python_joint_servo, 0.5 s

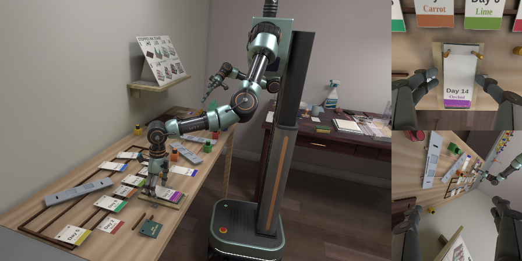R joints -30 13 139 61 -72 -90, 331 -74 252, 36 79 -50, -34 61 72, 126, tips 0 -75 146, 12 74 147, -12 74 147. L joints 8 43 62 44 -78 60, 412 576 32, -1 0 -100, -20 -98 0, 67, tips 0 43 143, 12 -41 143, -12 -41 143. Torso joints 833. Base. Camera 157 1341 615, 15 -91 -39, -98 -18 5
right.servo_j([-0.519, 0.226, 2.428, 1.059, -1.255, -1.565])
right.gripper.move(0.126)
right.move_thumb(0.000, -0.075, 0.146)
right.move_index(0.012, 0.074, 0.147)
right.move_middle(-0.012, 0.074, 0.147)
left.servo_j([0.139, 0.752, 1.089, 0.761, -1.360, 1.042])
left.gripper.move(0.067)
left.move_thumb(0.000, 0.043, 0.143)
left.move_index(0.012, -0.041, 0.143)
left.move_middle(-0.012, -0.041, 0.143)
torso.move(0.833)
base.move(0.000, 0.000, 0.000)

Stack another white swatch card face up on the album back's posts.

right.servo_j([-0.520, 0.226, 2.429, 1.059, -1.254, -1.565])
left.servo_j([0.110, 0.794, 1.164, 0.800, -1.399, 1.081])
left.move_thumb(0.000, 0.043, 0.142)
